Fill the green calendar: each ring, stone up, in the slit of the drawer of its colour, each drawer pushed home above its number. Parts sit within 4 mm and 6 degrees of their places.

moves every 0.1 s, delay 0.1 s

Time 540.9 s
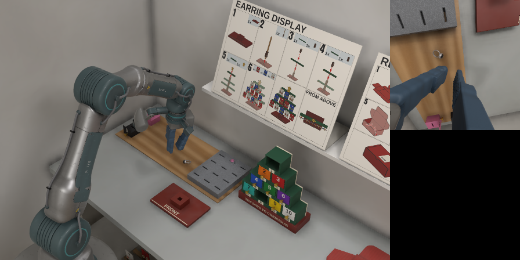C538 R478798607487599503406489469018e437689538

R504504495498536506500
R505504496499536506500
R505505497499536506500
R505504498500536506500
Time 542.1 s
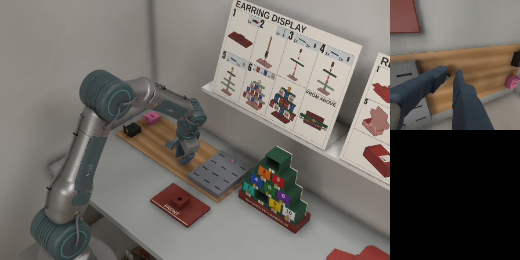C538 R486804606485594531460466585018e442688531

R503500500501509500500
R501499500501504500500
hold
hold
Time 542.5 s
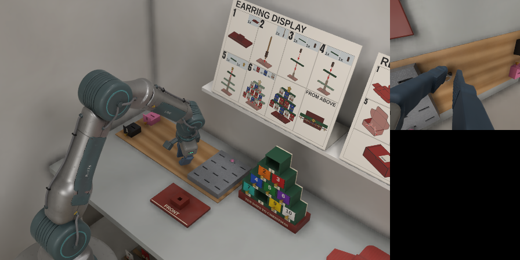C538 R487805606488593534471464589018e442687530

hold
hold
hold
R500499499
hold
hold
R499499499
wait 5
R498502502
R497505505
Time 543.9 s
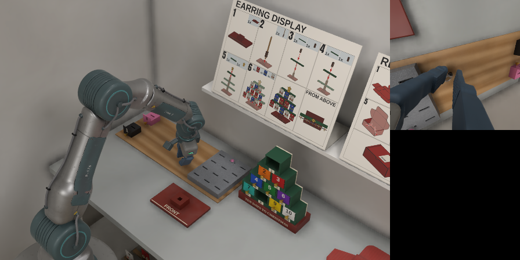C538 R487805606488593534470464588018e442687530

R497507505
R498508503500501499500
R499509501
R499509500
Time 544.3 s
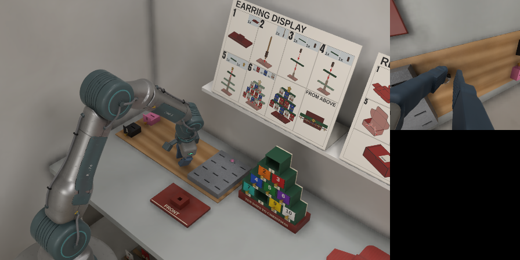C538 R487808608489593534470464589018e442688532

R499507499
R499505499
R499503500
R500502500
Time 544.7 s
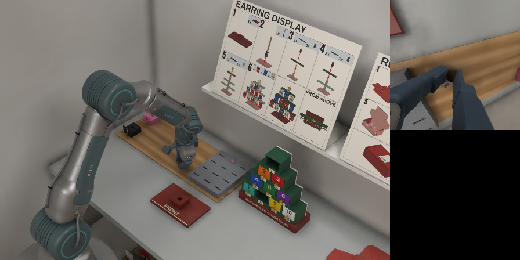C538 R486811608489593534471464589018e443689533

hold
hold
R500500500500500500493
hold
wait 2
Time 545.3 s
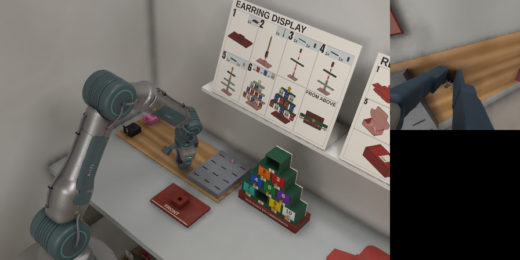C538 R486812608489594533471465589017e444689534

R499500500501500500497
hold
hold
hold
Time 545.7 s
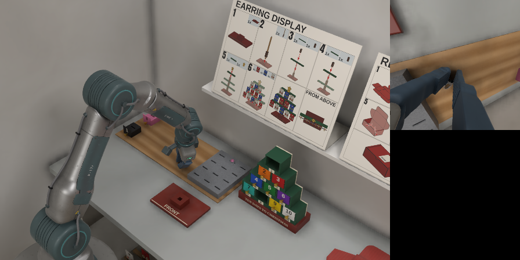C538 R486812608489593534471464589012e444689534

R499491499
R499482499
R500477500
R500479500
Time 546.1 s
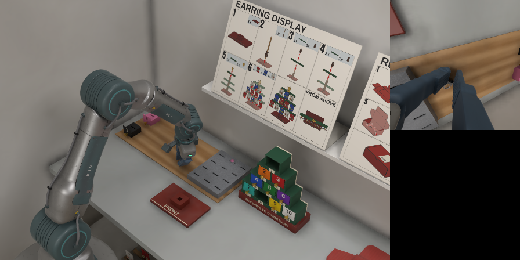C538 R486808608489593534471464589012e443688532

R499485500
R499489499
hold
R500497499
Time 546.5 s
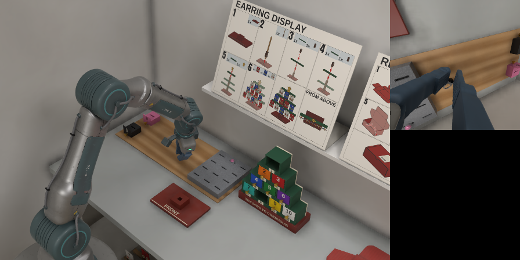C538 R486802608489593534471464589012e440686530

hold
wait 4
R500497500500496497500
R500496499499492493500
R501494499498487488500
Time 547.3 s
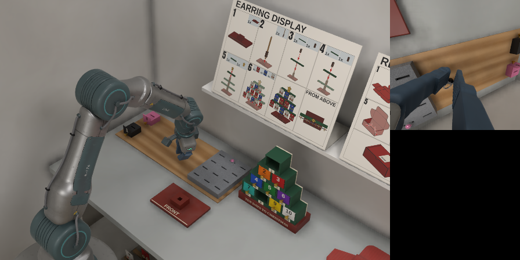C538 R487802608490593534469465588012e440686530

R503494498498482483500
R505492498496477479500
R507492497494473476500
R509492498492471475500
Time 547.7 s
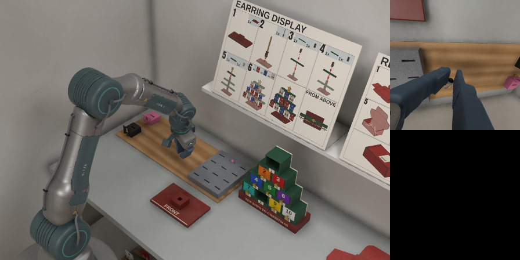C538 R488800608506596529437481576012e434684528

R511492498491471476500
R512492497490472477500
R513492497488472477500
R514492496486472478500
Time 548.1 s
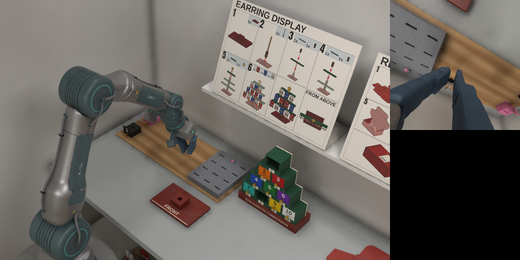C538 R492797607525594524413511548012e430683528

R515492497485472478500
R516493496484473479500
R516493496482474479500
R516493496481474480500
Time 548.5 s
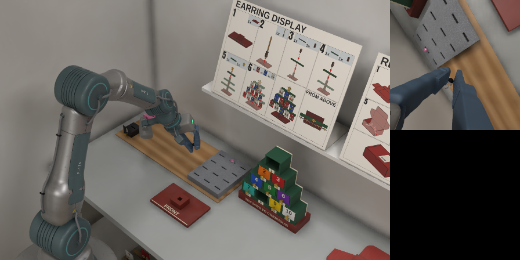C538 R498794606545587519411544506012e428682529

R517493496480475480500
R516494496479476481500
R516495497477477481500
R516495497476478482500
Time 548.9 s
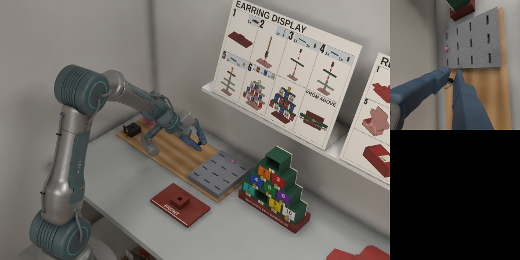C538 R505792605562577515432562462012e428683531

R516496497476478482500
R515496497475479483500
R514497496474481483500
R513498497473482484500
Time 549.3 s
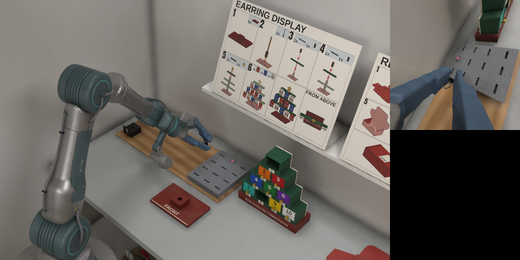C538 R511791604576564513465556424012e429685535

R512499497472483484500
R510500497472484484500
R509500497472485484500
R507501498471486485500
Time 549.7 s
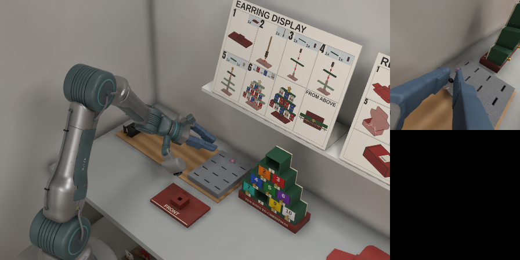C538 R516791604586550510497525403012e431688541

R506501498472488486500
R504502499476490488500
R502502498481493490500
R501502498487496493500
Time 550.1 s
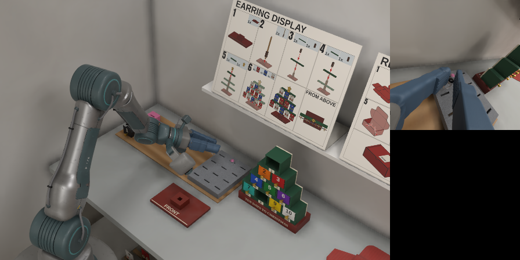C538 R519792604593536510516486402012e433693547

R500501499492497496500
hold
hold
hold
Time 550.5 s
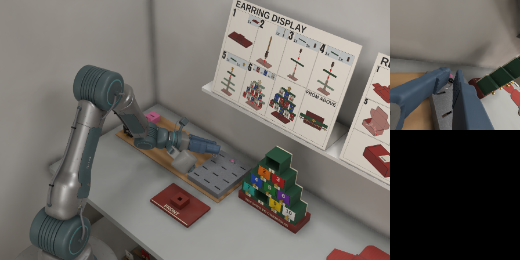C538 R519793604595531510519471406012e434695549

hold
hold
R501499498
hold
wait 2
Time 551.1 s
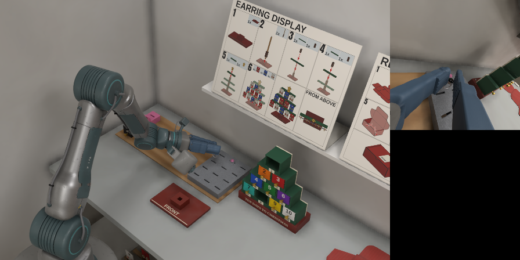C538 R520793603595531510519472406012e434695549

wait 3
R498505501498498498500
R496511503496497496500
R497513503497497497500
R499508501
R500505498
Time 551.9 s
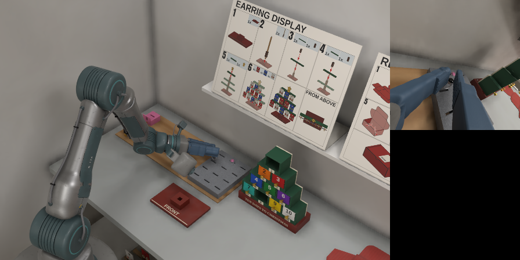C538 R519797605595528512521468408012e435698553

R500503499
R500501499
hold
hold
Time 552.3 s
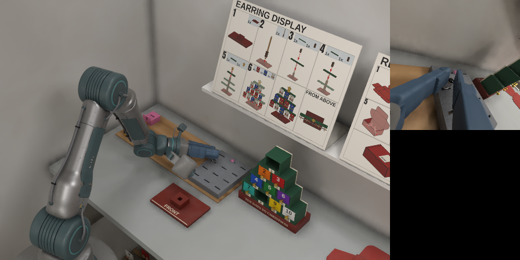C538 R519799605595528512521468408012e436699554

hold
R499500498
R498500497
R497500497
R497501496
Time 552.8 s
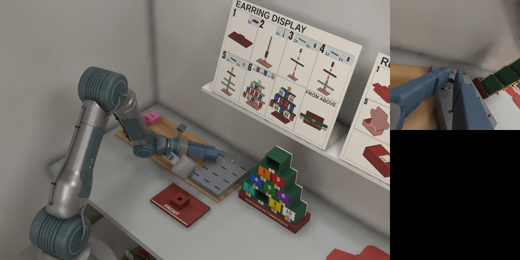C538 R518799604595527512521468408012e436699554

R497502496
R498503496
R499505497
R500506497
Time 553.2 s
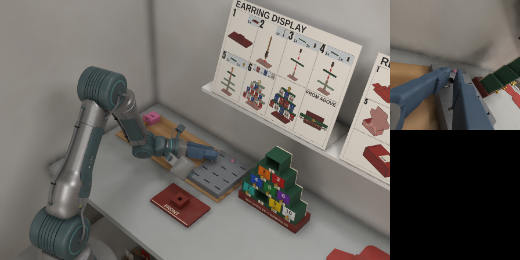C538 R517799604596527512521468408012e436699554

hold
R500505498
hold
hold
R500505498499500501510
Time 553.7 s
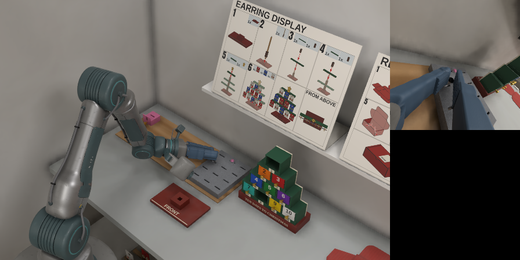C538 R517799603596527512521468407012e436699555

hold
hold
hold
hold
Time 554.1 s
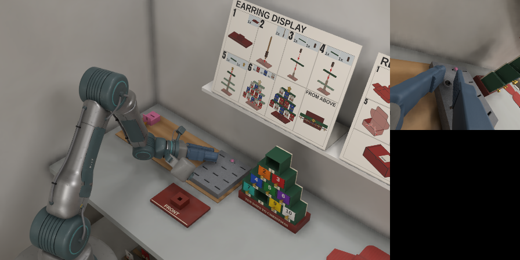C538 R518801603595527512521467408022e436699555

R499498498
R498497498
R495494497
R491489498
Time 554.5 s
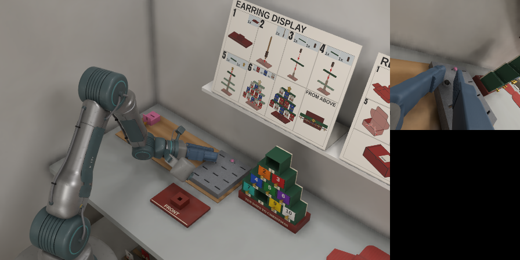C538 R517800603595528512521467408022e436699555

R490484498
R492484499
R497491498
hold
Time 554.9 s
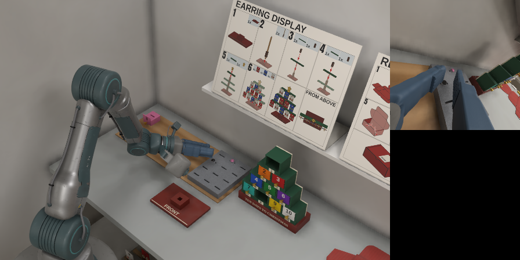C538 R514795602595528512521468408022e432695551

R500499499
hold
hold
R499498498504501502511
R498497497508502504500
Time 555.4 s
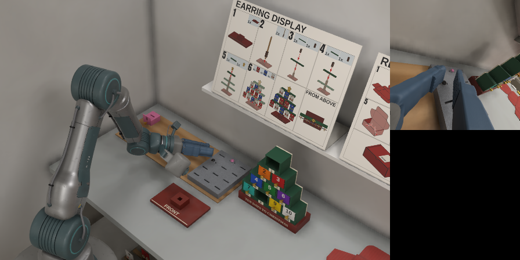C538 R514795602595528512521467408022e432695551

R497495495513504506500
R496495495518506508500
R496494495523509511500
R496495495526511513500
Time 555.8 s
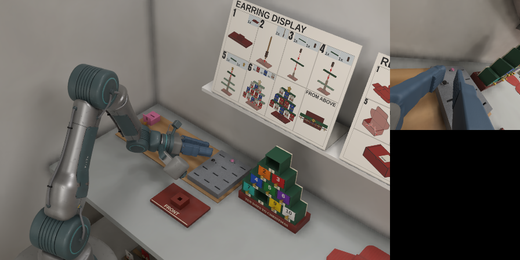C538 R512794601593534512517489402023e430691545

R496495496527512514500
R497496497527513514500
R498497498527514515500
R498498498526515515500
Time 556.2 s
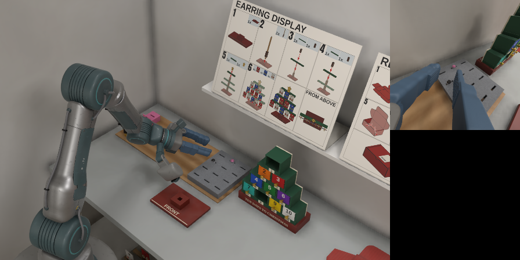C538 R511792600587548512498529404033e429687538

R499498499525516515500
R499499499525517515500
R500499501524518515500
R501500500524518515500
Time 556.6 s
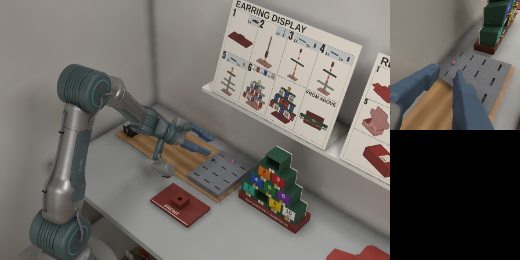C538 R511792600579560512472554421033e428685534

R502500502523519515500
R502501502522520516500
R502502503521521516500
R502503503521521516500
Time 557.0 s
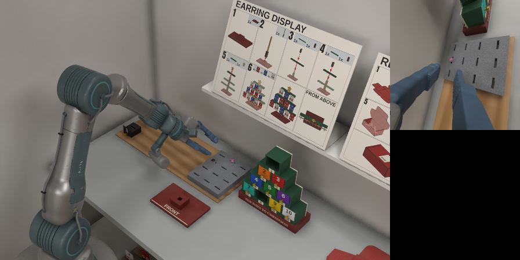C538 R512793601568572514441565453033e429684531

R502503503520522516500
R503503504519523517500
R503504505518524517500
R504505505517525518500
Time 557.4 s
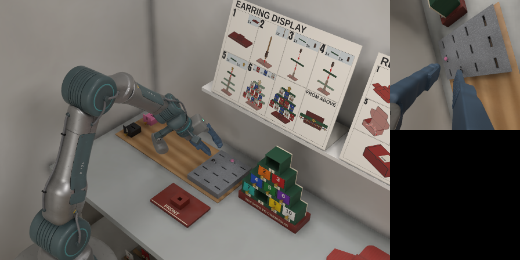C538 R513794602555582516418556493033e433684530

R503505505515525518500
R503505505514525518500
R503505506514526518500
R503506506512525518500
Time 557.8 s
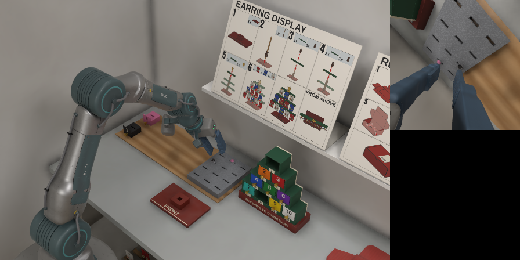C538 R515797605539590518411531534033e438686532

R503505505510521515500
R502505504507517512500
R501502503505512508500
R500502502503507506500
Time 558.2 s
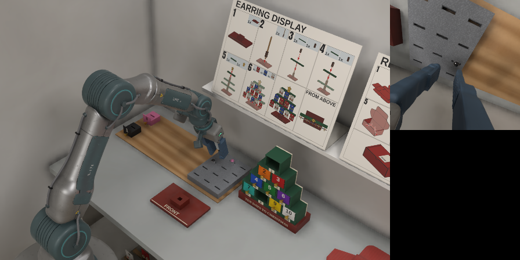C538 R516799607524594522423505563033e444689534

hold
R500499499500501501500
R499499499
hold
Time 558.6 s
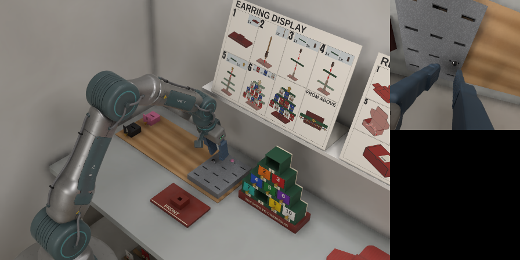C538 R516800607520595522427499569033e446691534

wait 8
R499498500
hold
hold
R499499499
R499500499
R499506500500500499500
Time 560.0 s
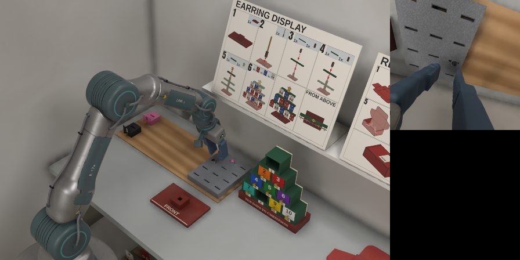C538 R516800608521595522427500568033e445690534

R500512501
R500513501
R501508500
R501503497498501498500
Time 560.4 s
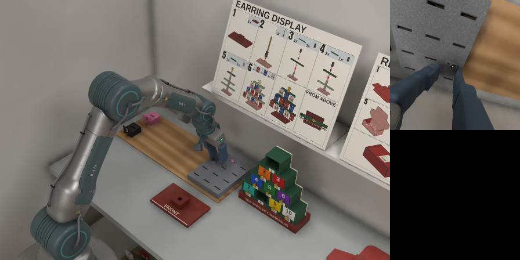C538 R516805608521595522427500568033e447692536

R503499495496502496500
R504498495495502494500
R505496495495502494500
R506496493
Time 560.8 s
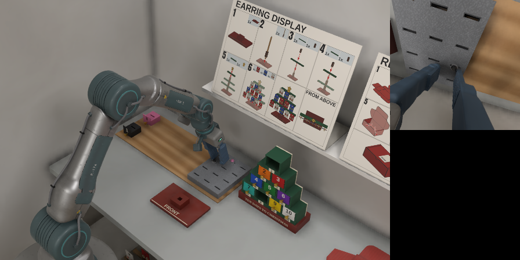C538 R518805607527595517429508570033e446692537

R508495492
R506496493
R504498495501500500500
R500499498501500501500
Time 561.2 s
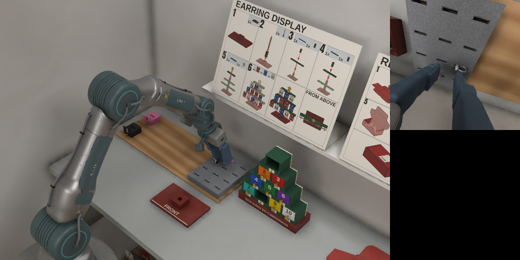C538 R520804604529595515430511570033e446692536

R498498500502499502500
R495497504503498504500
R491496506505498505500
R488496506506498506500
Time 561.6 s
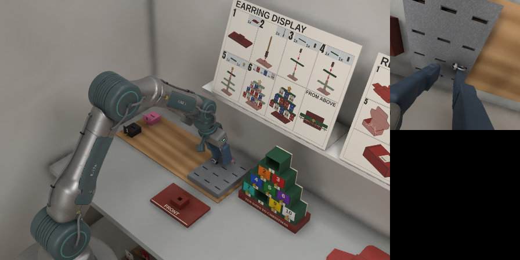C538 R519803605525595518428505569033e447692536

R488497504506498505500
R490500500505497505500
R493503498505497505500
R497505497
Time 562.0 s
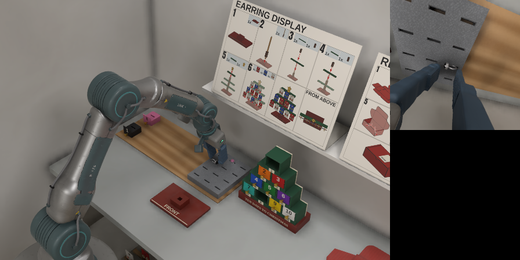C538 R515803606517595526426495567033e446691534

R499505498
R499503499
R499501500
hold
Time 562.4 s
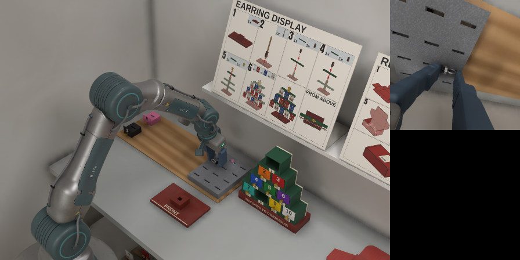C538 R515805606515595528425492566033e448691533

hold
hold
R499499499500500500492
hold
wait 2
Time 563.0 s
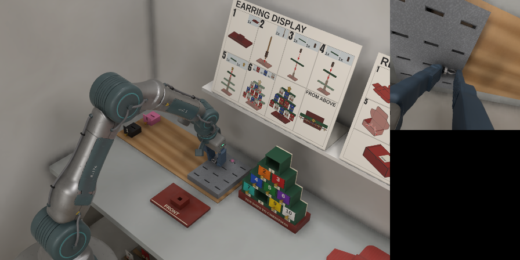C538 R515806606515595528425492566028e448691533

R497491497500500500495
R492477494500498500500
R481468494499490500500
R469472500498477501500
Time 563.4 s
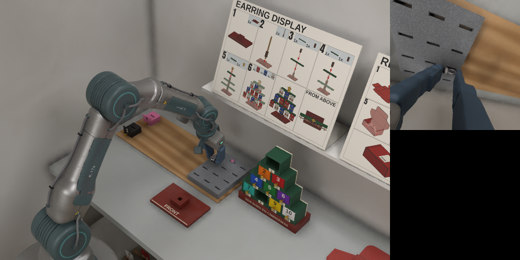C538 R513800605515595529424492564027e446689531

R463484507497467502500
R462493512497462502500
R462498514497461501500
R462500514496461500500
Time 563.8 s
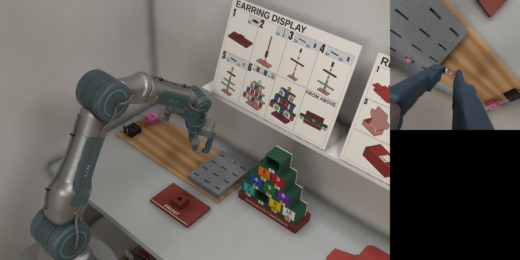C538 R499794607500596528403493524027e441686529

R463499513496461500500
R464499512497461500500
R465499512497462499500
R465500513497462498500
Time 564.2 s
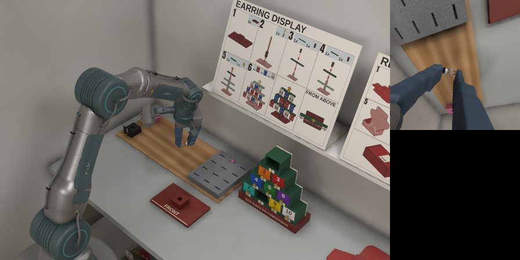C538 R484795613488597519405494470027e439688534

R466500514498461498500
R467499516498461498500
R469499517498462498500
R470500519499462497500
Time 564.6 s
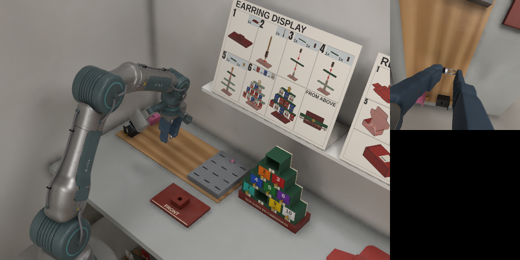C538 R470795619484598508434495425027e436690540

R472500520500462497500
R473499522500462497500
R474499523500462497500
R474500524501462497500
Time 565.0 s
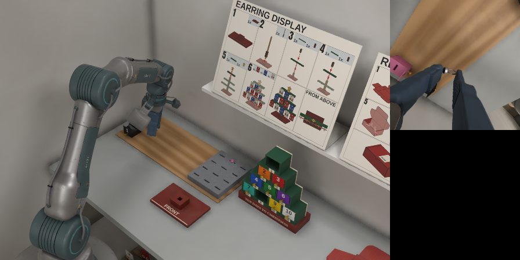C538 R459795628487599498483496402027e432693548

R475499525502462497500
R475499525503462497500
R476499524503463497500
R477501522503465498500
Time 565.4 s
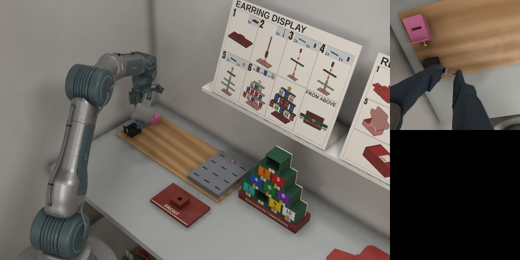C538 R448796639494600495536497407027e427697556

R481503520503470498500
R485509516502476499500
R489512510502484499500
R494512504502491500500
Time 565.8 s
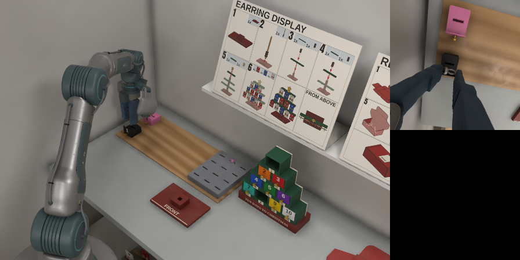C538 R441798646498600495570498428027e422701562

R498508500501497500500
hold
hold
hold
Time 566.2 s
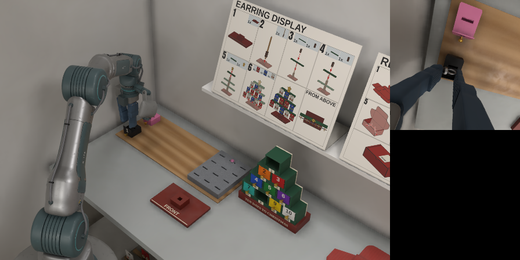C538 R440802647498600496573499432027e422702563

hold
hold
hold
R501498498
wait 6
R500501500498500497500
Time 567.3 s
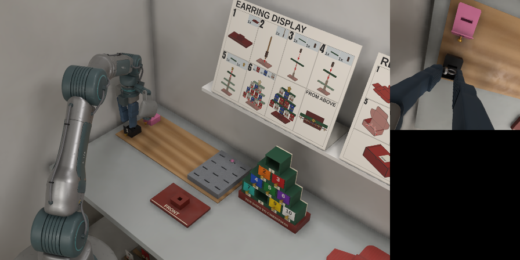C538 R440802647498600496573499432027e422702563

R500504501496500496500
R499506502497500496500
R500506500
R500505498
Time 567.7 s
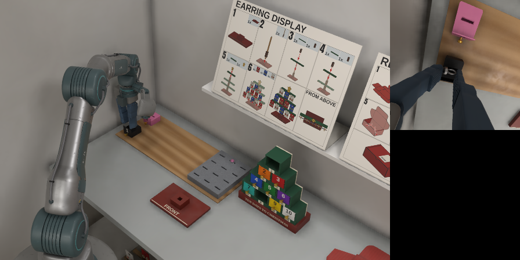C538 R440804648503600492573492432027e421704566

R500504498
R500503499
R500503499
hold
